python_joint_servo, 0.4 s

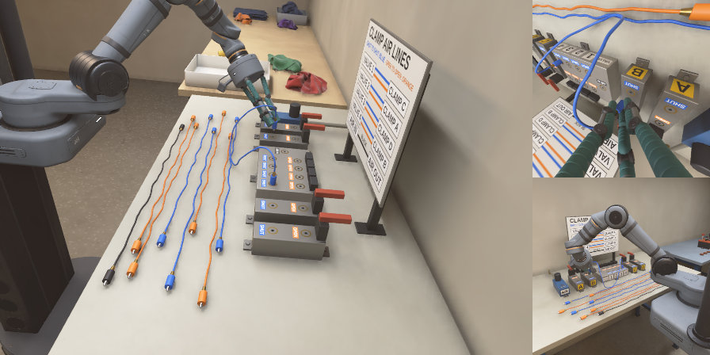R joints -14 -35 39 95 -74 70 13, 640 205 922, 55 -45 -71, -55 44 -71, 17. Torso joints 686. Base. Camera 603 -795 1362, 3 84 -54, 100 2 10
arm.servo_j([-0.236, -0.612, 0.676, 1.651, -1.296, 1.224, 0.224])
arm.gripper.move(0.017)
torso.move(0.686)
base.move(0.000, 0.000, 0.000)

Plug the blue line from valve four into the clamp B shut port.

arm.servo_j([-0.232, -0.613, 0.679, 1.653, -1.294, 1.217, 0.228])
arm.gripper.move(0.000)
